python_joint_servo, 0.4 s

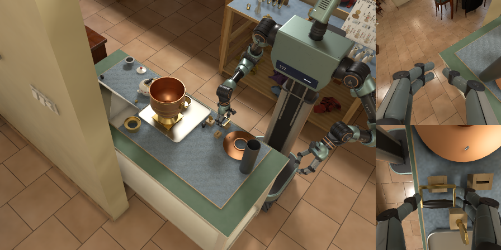R joints -25 15 116 21 -89 7, 283 -260 50, 0 14 -99, 100 -1 0, 62, tips 0 -41 145, 12 38 146, -12 38 146. L joints 0 50 136 45 -70 88, 511 264 377, 72 -26 -65, -52 -82 -24, 15, tips 0 17 146, 12 -16 147, -12 -15 147. Torso joints 835. Base. Camera 1432 341 1664, -48 -37 -80, -64 77 4
right.servo_j([-0.435, 0.263, 2.023, 0.375, -1.558, 0.121])
right.gripper.move(0.062)
right.move_thumb(0.000, -0.041, 0.145)
right.move_index(0.012, 0.038, 0.146)
right.move_middle(-0.012, 0.038, 0.146)
left.servo_j([-0.001, 0.867, 2.372, 0.780, -1.221, 1.543])
left.gripper.move(0.015)
left.move_thumb(0.000, 0.017, 0.146)
left.move_index(0.012, -0.016, 0.147)
left.move_middle(-0.012, -0.015, 0.147)
torso.move(0.835)
base.move(0.000, 0.000, 0.000)

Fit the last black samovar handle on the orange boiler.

right.servo_j([-0.445, 0.311, 2.128, 0.415, -1.632, 0.213])
right.gripper.move(0.047)
right.move_thumb(0.000, -0.017, 0.140)
right.move_index(0.012, 0.016, 0.142)
right.move_middle(-0.012, 0.016, 0.142)
left.servo_j([-0.003, 0.870, 2.373, 0.780, -1.218, 1.545])
left.move_index(0.012, -0.015, 0.147)
